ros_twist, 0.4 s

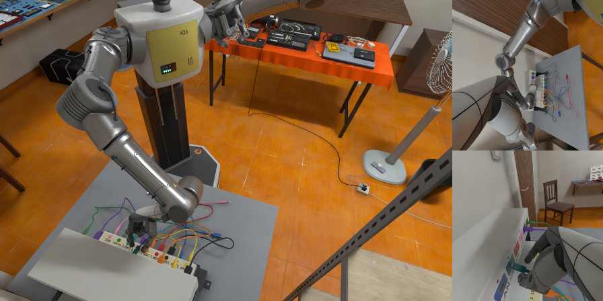R 647 -454 169, 35 -54 -77, -87 -50 -5, 11, tips 15 31 134, 16 71 135, 7 47 80, -11 44 72. L 446 31 567, 50 0 -86, 13 99 8, 16, tips 16 -28 122, 17 -74 124, 7 -47 80, -11 -44 71. Base. Camera 998 -435 923, -50 42 -76, 60 80 4

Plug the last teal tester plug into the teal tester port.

right_twist: {linear: {x: 0.003, y: -0.001, z: -0.010}, angular: {x: -0.19, y: -0.14, z: -0.07}}
right_gripper: {position: 0.011}
right_thumb: {thumb_x: 0.000, thumb_y: 0.000, thumb_z: 0.000}
right_index: {index_x: 0.000, index_y: 0.000, index_z: 0.000}
right_middle: {middle_x: 0.000, middle_y: 0.000, middle_z: 0.000}
right_ring: {ring_x: 0.000, ring_y: 0.000, ring_z: 0.000}
left_twist: {linear: {x: 0.000, y: 0.000, z: 0.000}, angular: {x: 0.00, y: 0.00, z: 0.00}}
left_gripper: {position: 0.017}
left_thumb: {thumb_x: 0.000, thumb_y: 0.000, thumb_z: 0.000}
left_index: {index_x: 0.000, index_y: 0.000, index_z: 0.000}
left_middle: {middle_x: 0.000, middle_y: 0.000, middle_z: 0.000}
left_ring: {ring_x: 0.000, ring_y: 0.000, ring_z: 0.000}
cmd_vel: {linear: {x: 0.000, y: 0.000}, angular: {z: 0.000}}
